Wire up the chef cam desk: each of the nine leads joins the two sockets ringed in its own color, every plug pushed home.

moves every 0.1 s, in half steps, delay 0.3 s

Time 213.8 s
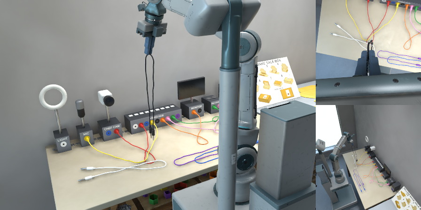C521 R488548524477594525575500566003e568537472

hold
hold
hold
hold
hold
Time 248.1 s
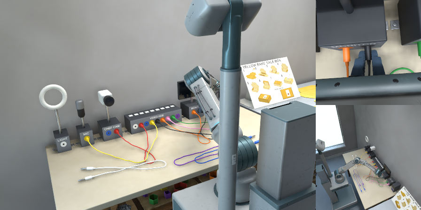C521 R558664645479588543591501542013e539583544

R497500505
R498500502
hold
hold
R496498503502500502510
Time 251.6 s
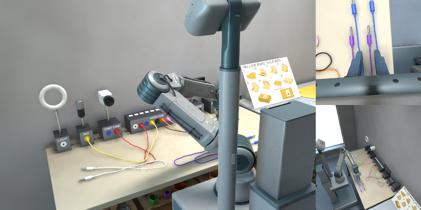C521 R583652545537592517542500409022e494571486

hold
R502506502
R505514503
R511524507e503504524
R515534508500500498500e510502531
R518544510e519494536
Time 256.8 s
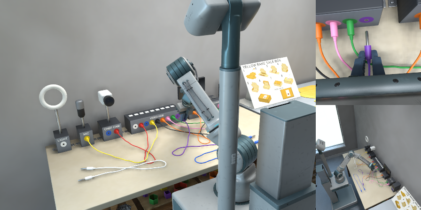C521 R528664616482590539591500542012e520567519

R498500512500498500500
R496502515
R494500517
R494500515
R494500513
R495500509
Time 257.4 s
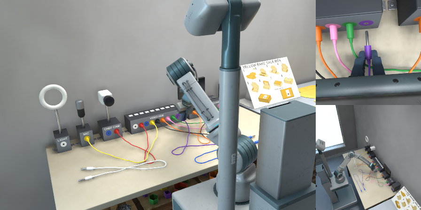C521 R527664619482590539591500542012e520569521

R493500509
R494500513
R492500517
R491500521
R489498522
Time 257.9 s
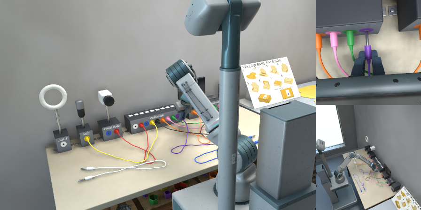C521 R525664622482590539591500542012e519571523

R489498524
R489500524
R488500526
R488500526
R489500522502500502500
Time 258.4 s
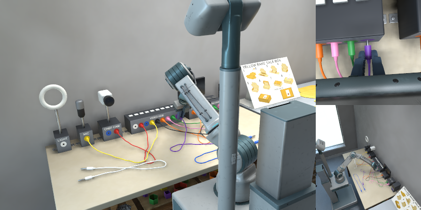C521 R524664627482591538591500542013e518575526

R489500524
R489500522e495510505
R492500517
R495500509
R500500500
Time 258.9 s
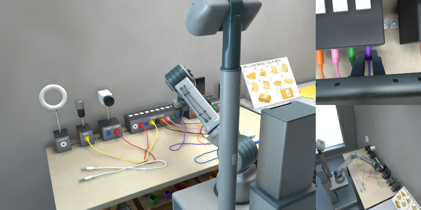C521 R522664629482592536590501543013e518577528

R500500498
hold
hold
R500500500500500500510
hold
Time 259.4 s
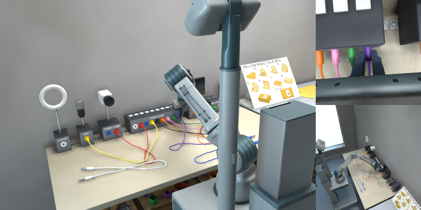C521 R522664629482590539591500542012e518576527

hold
hold
R501492496
R506482487
R514468474500502500500
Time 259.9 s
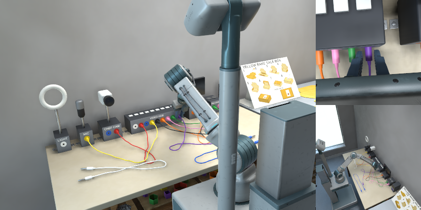C521 R522664629482590538591500542022e518576527

R526456458500506500500
R536452442502520502500
R547458431502540502500e486454427
R552470428502554500500
R553480430500560500500
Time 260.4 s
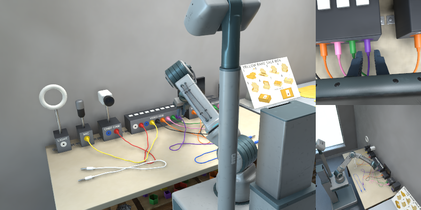C521 R526657622483590539592500539022e519566518

R553486434500560500500
R553492434502560500500e447508443
R551496432502560498500
R551498432502560498500
R553498434502560498500
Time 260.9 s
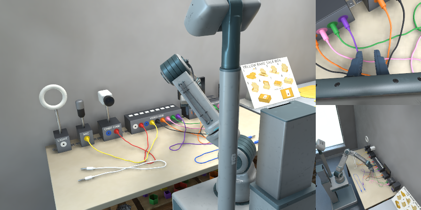C521 R540650604503589544600501491022e510562500

R553500434502560498500e435552469
R551500432502560498500e436560477
R551500432500560498500e443562486
R553498432500560498500e451560495
R553498432500560498500e458560502
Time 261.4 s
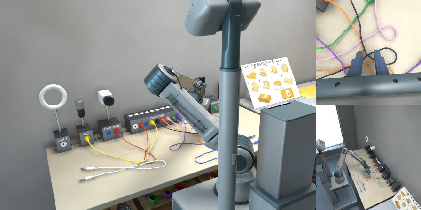C521 R554650586528588538580500441022e495572490

R551500434502556498500e467556509
R550500438500552498500
R547506447500542498500
R543518460500528498500
R533526475500516500500
